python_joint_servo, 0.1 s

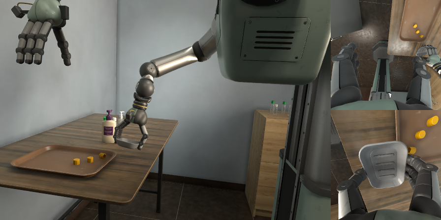R joints 54 73 -81 113 -53 -18 122, 448 -332 79, 21 16 -96, 98 -4 21, 78, tips 0 -49 145, 23 45 147, 0 47 147, -23 49 147. L joints 128 1 -122 81 -66 42 -101, 560 -8 397, 0 0 -100, 0 -100 0, 126, tips 0 76 145, 23 -74 147, 0 -74 147, -23 -74 147. Torso joints 790. Camera 150 547 384, 17 -97 -17, -98 -18 5
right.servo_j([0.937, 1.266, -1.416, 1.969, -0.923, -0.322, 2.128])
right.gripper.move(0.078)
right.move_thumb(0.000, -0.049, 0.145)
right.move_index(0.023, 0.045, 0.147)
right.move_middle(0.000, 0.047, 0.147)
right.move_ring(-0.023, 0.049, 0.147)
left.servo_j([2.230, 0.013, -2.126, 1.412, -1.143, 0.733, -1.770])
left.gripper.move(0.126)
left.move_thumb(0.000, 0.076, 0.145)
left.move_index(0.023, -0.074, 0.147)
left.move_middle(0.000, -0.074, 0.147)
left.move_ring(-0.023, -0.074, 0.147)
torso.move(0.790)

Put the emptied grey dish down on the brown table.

right.servo_j([0.975, 1.188, -1.431, 1.935, -1.117, -0.385, 2.224])
right.gripper.move(0.063)
right.move_thumb(0.000, -0.039, 0.145)
right.move_index(0.023, 0.038, 0.147)
right.move_middle(0.000, 0.038, 0.147)
right.move_ring(-0.023, 0.043, 0.147)
